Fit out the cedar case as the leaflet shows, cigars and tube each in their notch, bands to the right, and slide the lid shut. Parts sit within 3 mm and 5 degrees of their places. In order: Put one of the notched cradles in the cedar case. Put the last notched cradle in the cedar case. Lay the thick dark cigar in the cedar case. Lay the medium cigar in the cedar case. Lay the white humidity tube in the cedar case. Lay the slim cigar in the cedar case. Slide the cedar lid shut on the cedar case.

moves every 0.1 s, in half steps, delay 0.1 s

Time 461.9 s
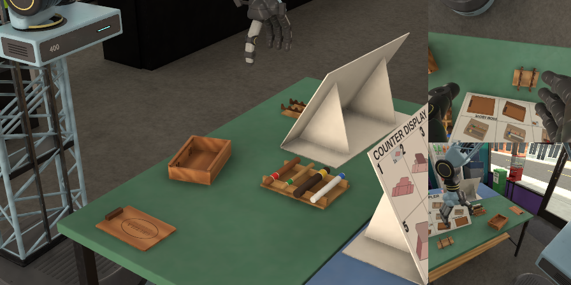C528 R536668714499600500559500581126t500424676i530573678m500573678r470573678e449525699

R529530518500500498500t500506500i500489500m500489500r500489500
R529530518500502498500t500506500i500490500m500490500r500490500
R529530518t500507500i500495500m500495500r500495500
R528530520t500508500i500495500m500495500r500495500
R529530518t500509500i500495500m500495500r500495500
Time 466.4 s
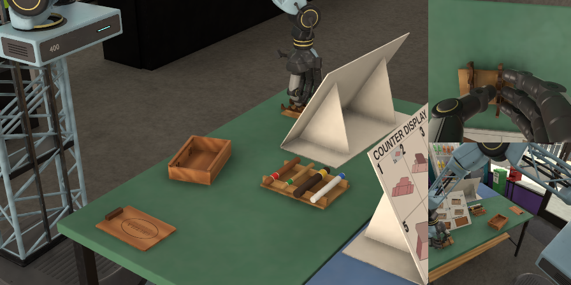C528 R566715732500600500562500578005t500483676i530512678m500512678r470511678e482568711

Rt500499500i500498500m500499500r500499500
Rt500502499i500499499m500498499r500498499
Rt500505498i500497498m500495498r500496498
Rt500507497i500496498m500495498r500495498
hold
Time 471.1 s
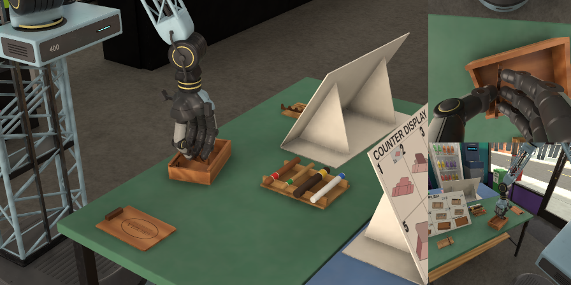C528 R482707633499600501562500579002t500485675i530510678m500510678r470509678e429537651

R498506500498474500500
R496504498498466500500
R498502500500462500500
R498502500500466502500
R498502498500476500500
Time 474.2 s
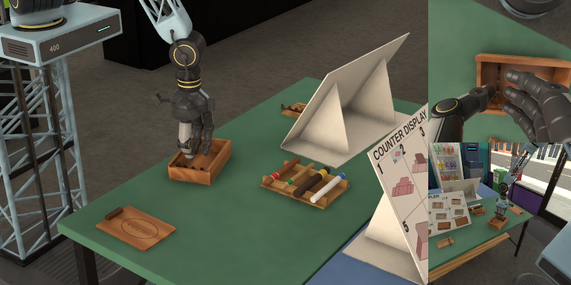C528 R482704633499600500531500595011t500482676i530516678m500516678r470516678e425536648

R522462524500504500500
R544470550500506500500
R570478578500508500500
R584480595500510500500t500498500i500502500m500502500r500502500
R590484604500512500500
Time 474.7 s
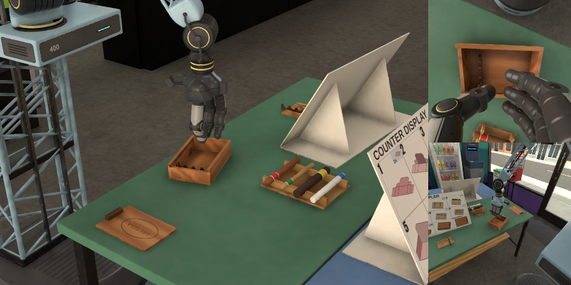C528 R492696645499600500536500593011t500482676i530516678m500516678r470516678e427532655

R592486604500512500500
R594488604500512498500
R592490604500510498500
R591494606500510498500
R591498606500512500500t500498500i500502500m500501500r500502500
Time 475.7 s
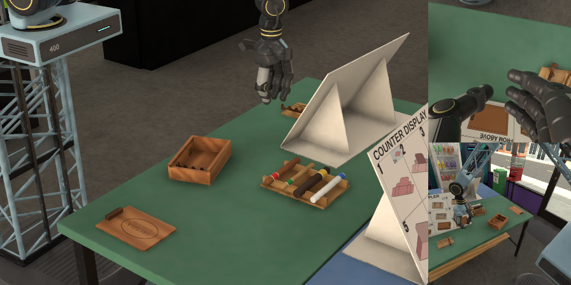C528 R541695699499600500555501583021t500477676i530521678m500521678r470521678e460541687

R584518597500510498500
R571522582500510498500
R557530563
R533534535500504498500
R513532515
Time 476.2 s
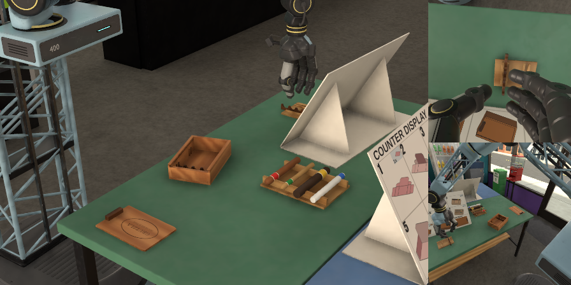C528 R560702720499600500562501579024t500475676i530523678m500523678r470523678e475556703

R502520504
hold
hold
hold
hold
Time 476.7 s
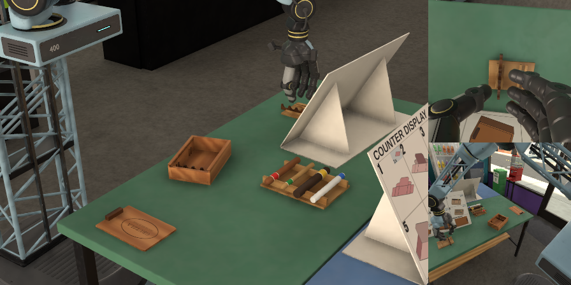C528 R560705721500600500562500579024t500475676i530523678m500523678r470523678e476558704

R498516498
R498534498500500498500
R498540500
R500534500
R500528500
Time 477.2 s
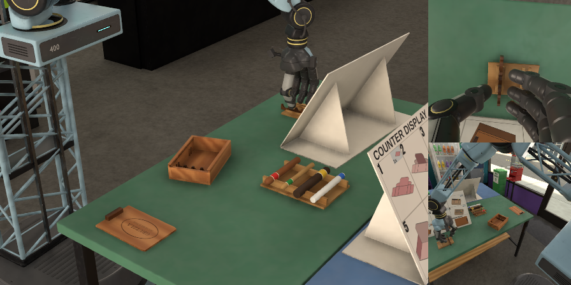C528 R560711721500600500562500579024t500475676i530523678m500523678r470523678e478561704

R500526498
R500514500
hold
hold
Rt500502500i500498500m500498500r500497500
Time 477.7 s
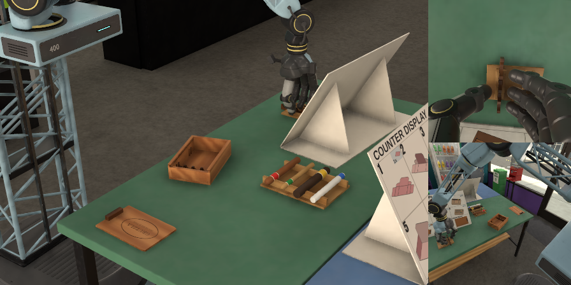C528 R560715721501600500562500579024t500475676i530523678m500523678r470523678e479564704

Rt500505500i500495500m500494500r500494500
Ri500495500
Rt500505500i500495500m500494500r500494500
Rt500505500i500495500m500494500r500494500
Rt500505500i500495500m500494500r500494500
Rt500505500i500494500m500494500r500494500
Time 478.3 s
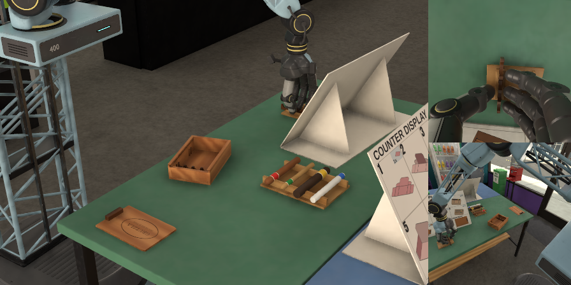C528 R560715721501600500562500579009t500482676i530516678m500514679r470514679e479564704

Rt500505500i500494500m500494500r500494500
Rt500505500i500494500m500498500r500495500
Rt500501499i500499499m500498499r500498499
Rt500504498i500498498m500496498r500497498
Rt500507496i500497497m500494497r500496497
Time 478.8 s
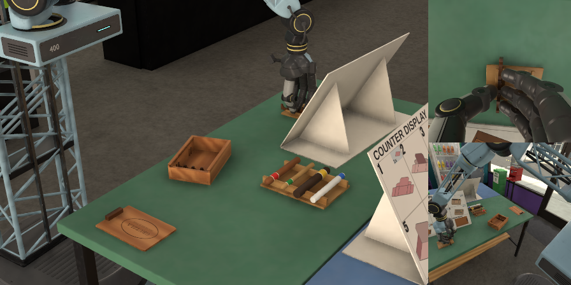C528 R560715721501600500562500579003t500485676i530511679m500511679r470510679e479564704

Rt500508497r500495498
R498500498i500496499r500495498
hold
hold
R498486498
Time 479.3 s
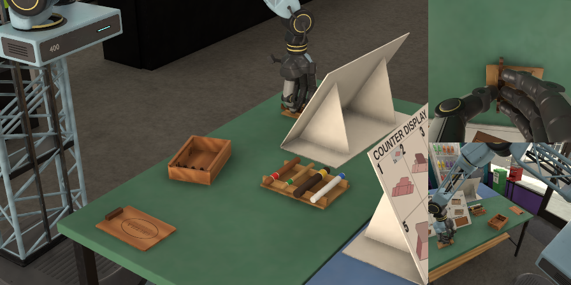C528 R560715721501600500562500579002t500486675i530511678m500511679r470510679e479564704

R498468498500502500500
R496448496500504500500
R493440493500508500500
R476452476500524500500
R456468456502544502500
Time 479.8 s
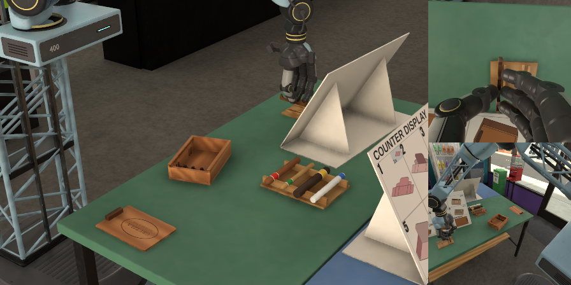C528 R559705720501600500566499576002t500486676i530511678m500511678r470510678e476558704

R437480438502562502500
R428484428500572500500
R416486421500580500500
R411486414502586500500
R409486410502590500500
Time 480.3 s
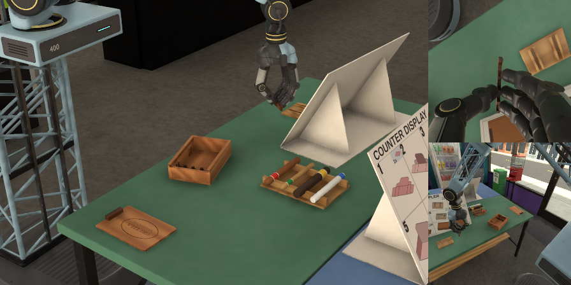C528 R541700702501600500597499524002t500486676i530511678m500511678r470510678e467544702

R409488412500590502500
R409490414500590502500
R409492412500590502500
R409492410502588500500
R411494412502588500500
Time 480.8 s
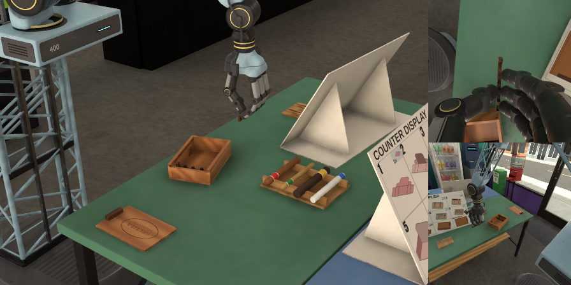C528 R517697679501600500583499445002t500486676i530511678m500511678r470510678e457532699

R413496414500586502500
R417498419500582502500
R424498429500572502500
R435500438500564502500
R450510452500550502500
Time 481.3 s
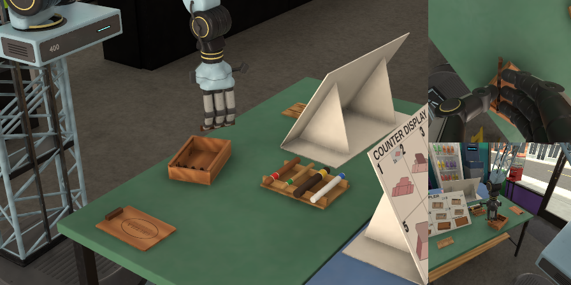C528 R494697657501600501520500402002t500486676i530511678m500511678r470510678e449527693

R463522465500536500500
R480528478500520500500
R491528489
R498518500
R500508502498500500500
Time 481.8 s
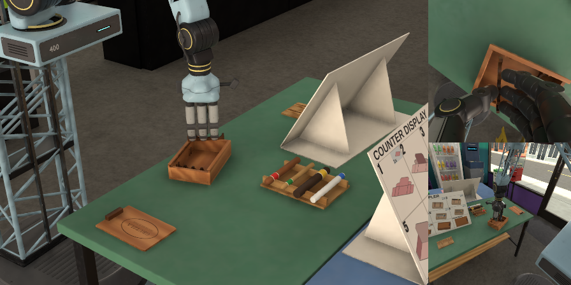C528 R489702652500600501502501400002t500486676i530511678m500511678r470510678e450530689

R502498500498500500500
hold
R500500500
R498502500500502502500
R498506500500504502500
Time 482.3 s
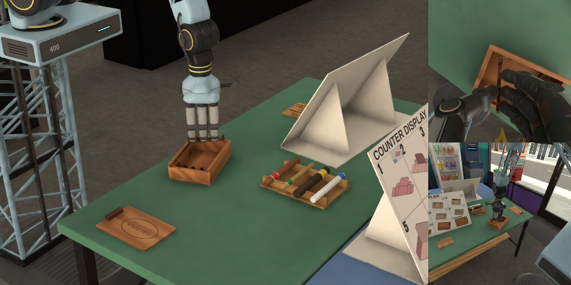C528 R489703652500600500502500400002t500486676i530511678m500511678r470510678e451531690

R500514500500504502500
R500520500
R500520500
R500520500500502500500
R498514500500514500500
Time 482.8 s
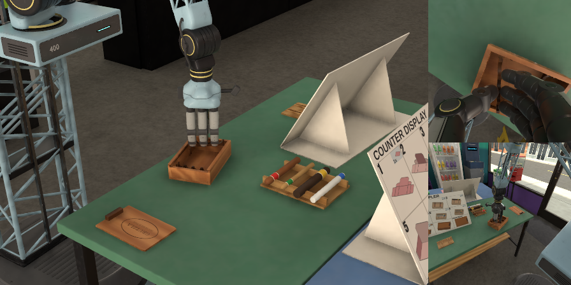C528 R489707652499600500499500400002t500486676i530511678m500511678r470510678e454534689

R498506500500526500500
R498502502500534498500
R500502504500536498500
R500504502500532500500
R500504502500526500500
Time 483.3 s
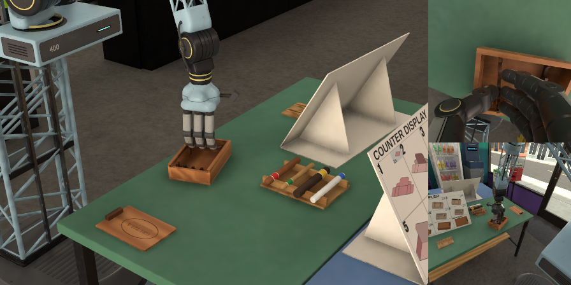C528 R489709653499600500472500404002t500486676i530511678m500511678r470510678e456535691

R500508502500514500500
R498510500
R500516500
R500518500500500500500
R500512500
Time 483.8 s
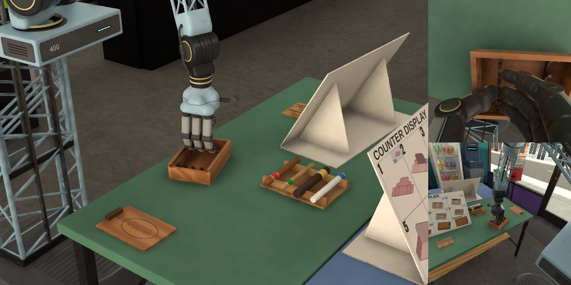C528 R488711653499600500466500406002t500486676i530511678m500511678r470510678e458537691

hold
R500500500
hold
Rt500505498i500497499m500496499r500497499
R500498498t500502500i500499500m500499500r500499500
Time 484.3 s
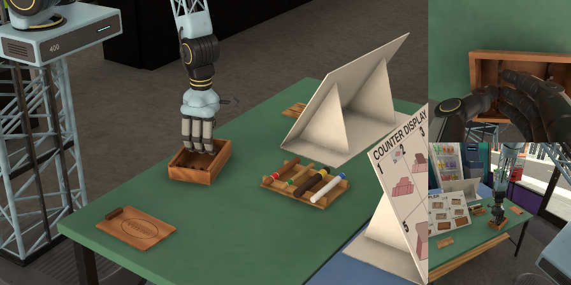C528 R489712653499600500466500406002t500486676i530511678m500511678r470510678e458538690

R498496498t500499500i500501500m500501500r500501500
hold
Rt500499500i500501500r500501500
R500490500i500501500m500501500r500501500
R500478500t500497500i500503500m500503500r500503500
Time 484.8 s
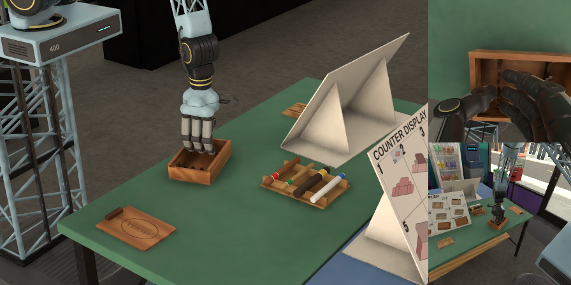C528 R488712653499600500466500406005t500484676i530512678m500512679r470511679e458538690

R500468500t500496500i500503500m500503500r500503500
R500468500t500498500i500503500m500504500r500505500
R500470500
R500476500m500501500
R500484500
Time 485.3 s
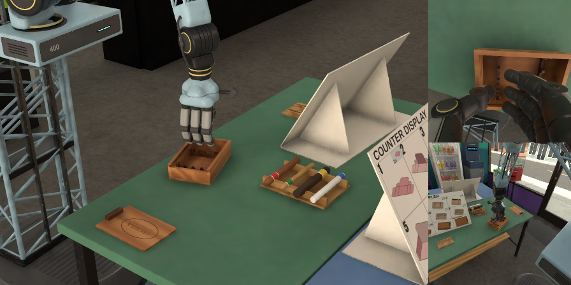C528 R488704653500600500466500406012t500481676i530516678m500516679r470516679e455533693

hold
hold
hold
R500486500
R502472496
R514464481500492500500
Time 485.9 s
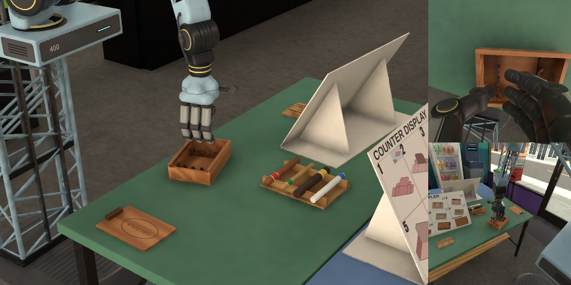C528 R488701653499600500466500406012t500481676i530516678m500516679r470516679e453530695

R529468462500482500500
R547478440500470500500
R563486425500460500500t500499500i500501500m500501500
R574488412500454500500t500498500i500503500m500502500r500502500
R580486406500450500500
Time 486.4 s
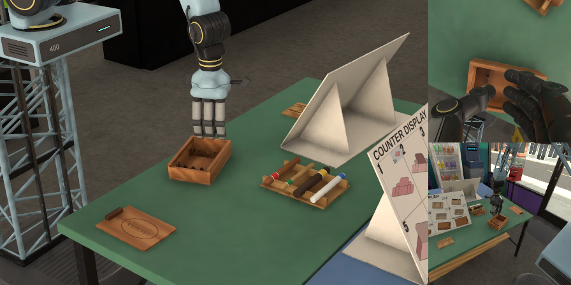C528 R499695639499600500490500401012t500481676i530516678m500517679r470517679e454534688

R590488409500448500500
R597492418500448500500
R606498431500446498500t500497500i500503500m500503500r500503500
R613500441498446498500t500499500i500500499m500501500r500501500
R618502454498448498500t500496500i500503500m500504500r500504500
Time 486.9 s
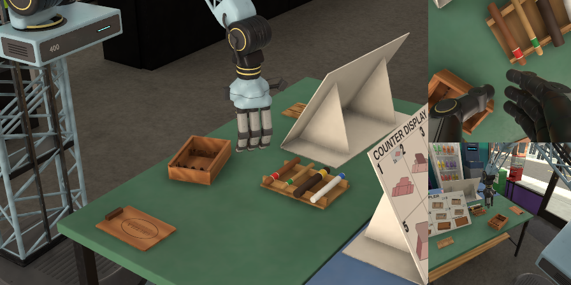C528 R524693618499600501537501407017t500479676i530520678m500519679r470519679e460550674

R621504468500450498500t500496500i500504500m500504500r500504500
R615506474500452498500m500504499
R604508477498458498500
R584518485498466498500
R563528489500476496500
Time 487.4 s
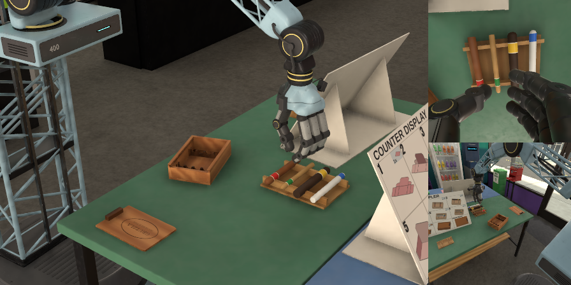C528 R551694609498600500570501428025t500475676i530523678m500523678r470523679e468569667

R535534493500486496500
R514530497498494498500
R502518502
hold
hold
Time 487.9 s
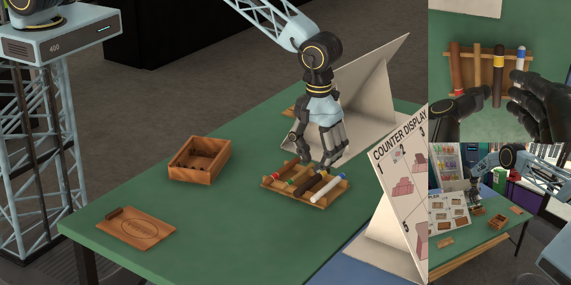C528 R560701608499600500578501437026t500475676i530524678m500524678r470524679e472582665

R500500500
R500502500
R500512500
R498524500
R496534502
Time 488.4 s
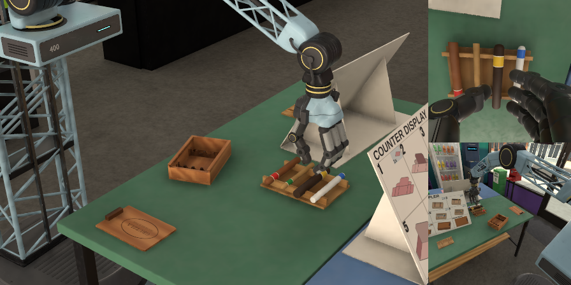C528 R560701608500600500578500437026t500475676i530524678m500524678r470524679e472582665

R496540500
R498538500500500498500
R500534500
R500528500
R500524500
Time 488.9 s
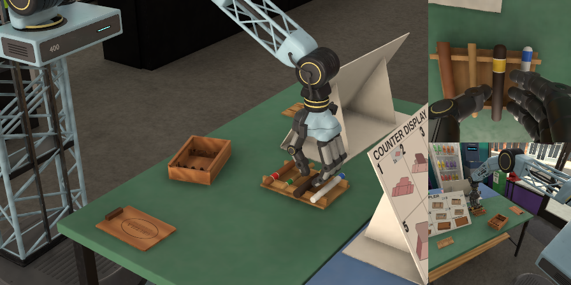C528 R559711608500600500578500437026t500475676i530524678m500524678r470524679e473588663

R500514500
hold
R500502500r500501500
Rt500503499i500498500m500499500r500498499
Rt500506500i500495500m500496501r500494500
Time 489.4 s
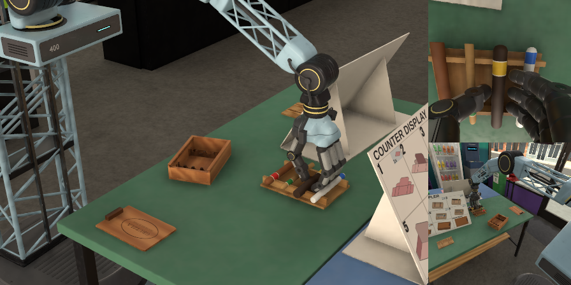C528 R559714608501600500578499437025t500475676i530523678m500523678r470523678e473589663

Rr500495500
Rt500499500i500495500m500496500r500495500
Rt500499500i500495500m500494500r500498500
Ri500499500m500494500r500499500
Ri500501500m500495500
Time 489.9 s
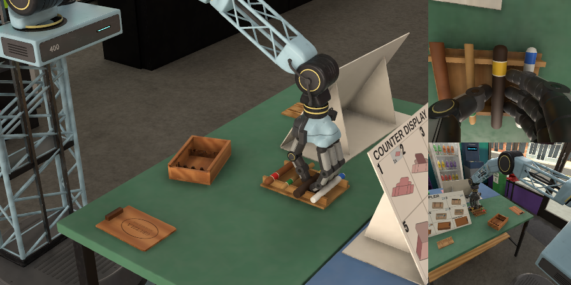C528 R559714608500600500578500437019t500476677i530517678m500517678r470518678e473590663

Rt500506498i500498499m500499499r500497499
Rt500512496i500494498m500495498r500494498
Rt500518493i500490497m500492496r500491497
Rt500518493m500490496r500491497
R500496500i500490497r500491497
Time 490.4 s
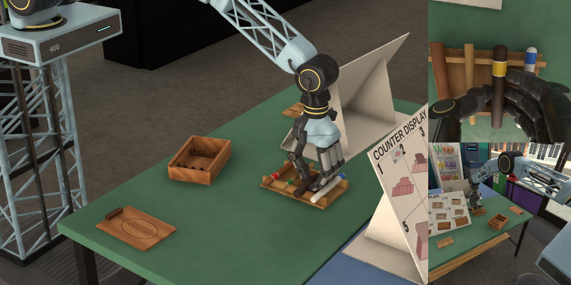C528 R559714608500600500578500437015t500478676i530517678m500517678r470517678e473590663

R500484500
R500466500500498500500
R496446500502494500500
R488438499502486502500
R470454499502466504500
